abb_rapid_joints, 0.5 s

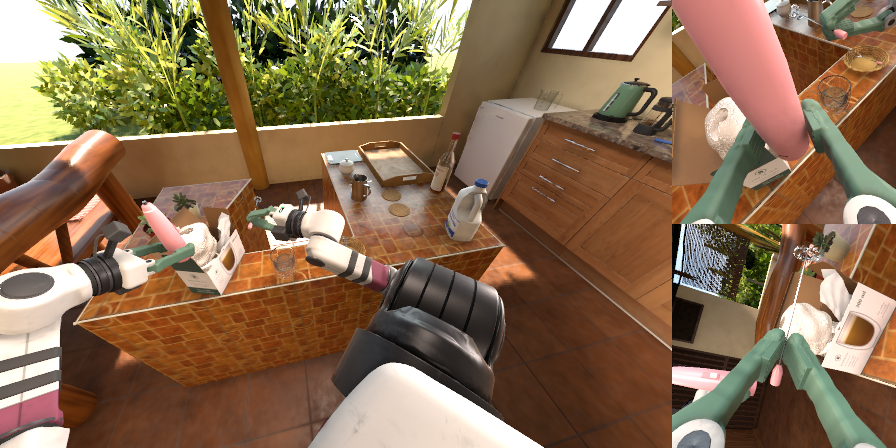R joints -2 38 127 25 -39 99, 512 -327 283, 96 21 -18, -14 -17 -98, 1. L joints 62 -6 42 -117 67 113, 569 -163 290, 15 -89 -42, -98 -17 0, 32. Torso joints 755. Camera 96 -71 660, 40 -63 -67, -84 -54 0
T_ROB_R: MoveAbsJ [-1.7,37.9,127.1,24.7,-38.8,99.3], vmax, fine, tool0;
T_ROB_R: g_MoveTo 1.0;
T_ROB_L: MoveAbsJ [61.6,-5.8,41.6,-116.8,66.9,113.2], vmax, fine, tool0;
T_ROB_L: g_MoveTo 31.9;
Set_torso [754.7];

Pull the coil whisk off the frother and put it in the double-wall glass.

T_ROB_R: MoveAbsJ [-2.1,45.3,126.8,32.1,-45.4,119.8], vmax, fine, tool0;
T_ROB_R: g_MoveTo 0.3;
T_ROB_L: MoveAbsJ [61.5,-5.8,41.7,-116.9,66.9,113.3], vmax, fine, tool0;
T_ROB_L: g_MoveTo 0.0;
